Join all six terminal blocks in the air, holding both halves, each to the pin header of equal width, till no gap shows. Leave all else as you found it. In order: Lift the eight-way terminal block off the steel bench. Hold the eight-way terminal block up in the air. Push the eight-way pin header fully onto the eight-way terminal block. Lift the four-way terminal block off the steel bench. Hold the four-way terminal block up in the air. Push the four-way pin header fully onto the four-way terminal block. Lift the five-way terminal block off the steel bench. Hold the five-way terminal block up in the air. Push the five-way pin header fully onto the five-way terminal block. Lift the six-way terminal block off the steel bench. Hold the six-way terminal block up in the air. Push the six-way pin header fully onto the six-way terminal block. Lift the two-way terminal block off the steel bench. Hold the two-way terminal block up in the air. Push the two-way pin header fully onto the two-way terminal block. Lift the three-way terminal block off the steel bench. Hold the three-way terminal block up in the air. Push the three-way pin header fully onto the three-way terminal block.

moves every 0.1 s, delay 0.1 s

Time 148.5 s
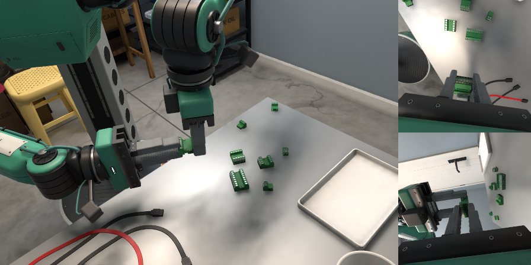C540 R481590348599500517500600500014e346588386 L489591349496600499513499401030e526516434

hold
hold
R497499501500500500510
R497499501500500500507
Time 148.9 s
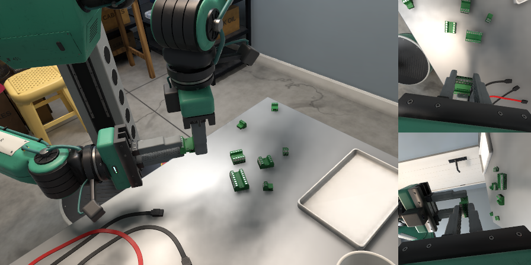C540 R481589348599499517501600500024e346588386 L489590349497600499513499401030e526516434

L500499500500502500500
L498499497500510500500
L497499494500521500500
L495498490500535500500
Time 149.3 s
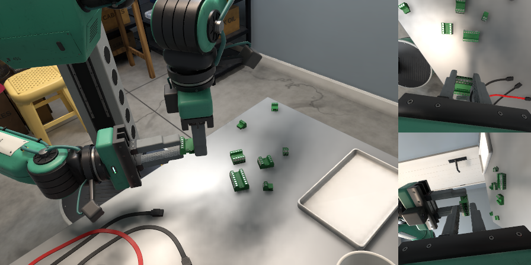C540 R481590348599500517500600500021e346588386 L489591347497600500497500400030e525515432

L493498487500545501500
L490499486500549501500
L487499487499550500500
L485498490499550500500
